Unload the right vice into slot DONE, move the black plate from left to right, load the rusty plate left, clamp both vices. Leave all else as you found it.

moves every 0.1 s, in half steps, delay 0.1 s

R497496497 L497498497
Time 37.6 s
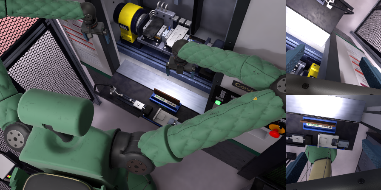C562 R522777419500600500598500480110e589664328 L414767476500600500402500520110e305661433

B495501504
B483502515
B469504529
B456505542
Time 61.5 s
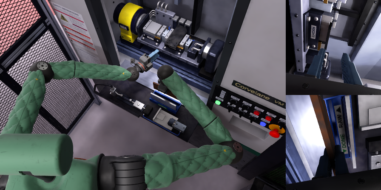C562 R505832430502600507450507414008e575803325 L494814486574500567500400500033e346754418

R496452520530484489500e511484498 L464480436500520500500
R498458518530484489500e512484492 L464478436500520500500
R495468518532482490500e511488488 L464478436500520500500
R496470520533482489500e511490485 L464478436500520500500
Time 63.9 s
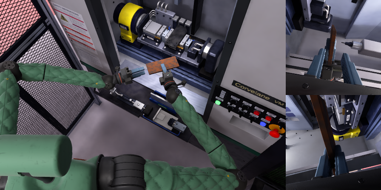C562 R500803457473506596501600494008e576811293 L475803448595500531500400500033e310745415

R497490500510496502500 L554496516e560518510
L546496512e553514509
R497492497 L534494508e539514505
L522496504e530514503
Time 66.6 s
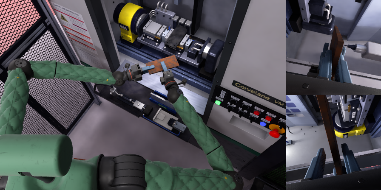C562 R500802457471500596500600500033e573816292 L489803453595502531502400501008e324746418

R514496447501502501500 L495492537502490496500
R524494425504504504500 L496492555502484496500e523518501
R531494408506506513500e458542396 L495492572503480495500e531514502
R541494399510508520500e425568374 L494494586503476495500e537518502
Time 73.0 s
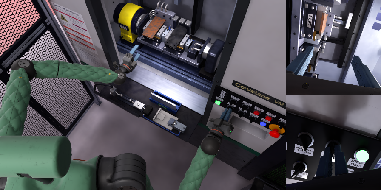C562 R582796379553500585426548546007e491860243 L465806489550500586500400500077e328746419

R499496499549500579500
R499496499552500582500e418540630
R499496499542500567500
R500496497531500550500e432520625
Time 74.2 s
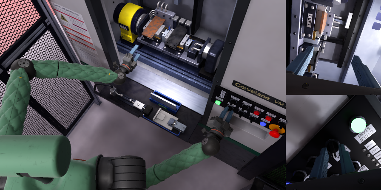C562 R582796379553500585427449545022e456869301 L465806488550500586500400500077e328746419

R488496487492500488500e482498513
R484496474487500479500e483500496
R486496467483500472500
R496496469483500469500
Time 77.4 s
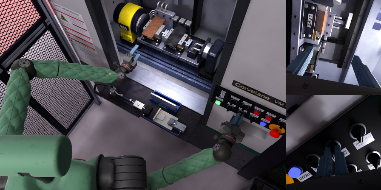C562 R594796372554500584425455548007e467870299 L465807489550500586500400500077e328746419

hold
R499496496
R491496487e489498512
R482496473e473494530
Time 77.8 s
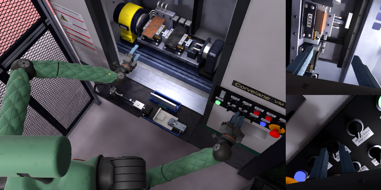C562 R594796371553500585428448546022e465869305 L465806488550500586500400500077e328746419

R467496449e452490554
R453496427501500499540e440492535
R453498427501500499540e452498497
R466496444500500500540e470502479
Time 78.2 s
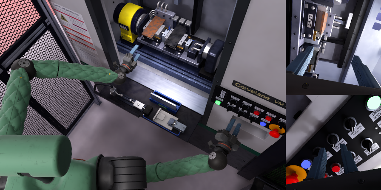C562 R587796360554500584428449546039e456868310 L464807489550500586500400500077e328746419

R481496466500500500527e484500485
R494498487e493498498
Re498498504
hold
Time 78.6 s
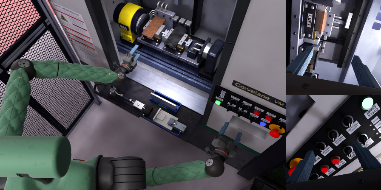C562 R584796354554500584427449546077e452868306 L465806489550500586500400500077e328746419

hold
R496496496
hold
R496496493
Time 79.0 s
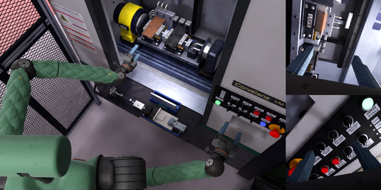C562 R583796355554500584427449546077e452868306 L465807489550500586500400500077e328746419

hold
hold
hold
hold
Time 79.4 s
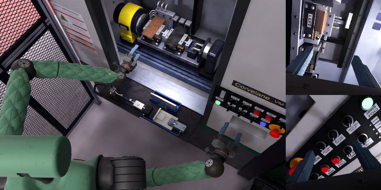C562 R583796354554500584427449546077e452868306 L465806489550500586500400500077e328746419

hold
hold
hold
hold
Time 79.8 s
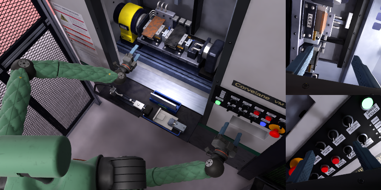C562 R583796354554500584427449546077e452868306 L465807489550500586500400500077e328746419

hold
hold
hold
hold
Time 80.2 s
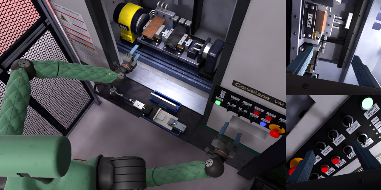C562 R583796354554500584427449546077e452868306 L465806489550500586500400500077e328746419

done
